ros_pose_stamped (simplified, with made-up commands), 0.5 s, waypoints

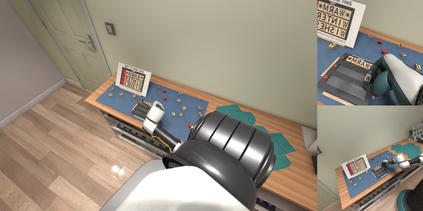R 408 -381 37, 39 11 -91, 28 -96 1, 15, tips 15 26 124, 15 66 126, 6 45 62, -10 43 56, -22 42 51. Base. Head -47 52. Camera 44 -59 726, 41 -45 -79, -73 -68 0
pose: {position: {x: 0.4076, y: -0.3807, z: 0.0367}, orientation: {x: -0.968, y: -0.140, z: -0.205, w: 0.027}}
gripper: {position: 0.0148}
thumb: {thumb_x: 0.0154, thumb_y: 0.0256, thumb_z: 0.1243}
index: {index_x: 0.0152, index_y: 0.0659, index_z: 0.1256}
middle: {middle_x: 0.0064, middle_y: 0.0448, middle_z: 0.0624}
ring: {ring_x: -0.0102, ring_y: 0.0434, ring_z: 0.0557}
little: {little_x: -0.0218, little_y: 0.0417, little_z: 0.0513}
base: {forward: 0.0000, left: 0.0000, turn_left: 0.000}
head: {pan: -0.821, tilt: 0.909}

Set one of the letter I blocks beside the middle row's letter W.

pose: {position: {x: 0.3995, y: -0.3863, z: 0.0540}, orientation: {x: -0.969, y: -0.156, z: -0.189, w: 0.030}}
gripper: {position: 0.0165}
thumb: {thumb_x: 0.0155, thumb_y: 0.0252, thumb_z: 0.1243}
index: {index_x: 0.0153, index_y: 0.0695, index_z: 0.1254}
middle: {middle_x: 0.0064, middle_y: 0.0438, middle_z: 0.0651}
ring: {ring_x: -0.0101, ring_y: 0.0423, ring_z: 0.0577}
little: {little_x: -0.0211, little_y: 0.0408, little_z: 0.0531}
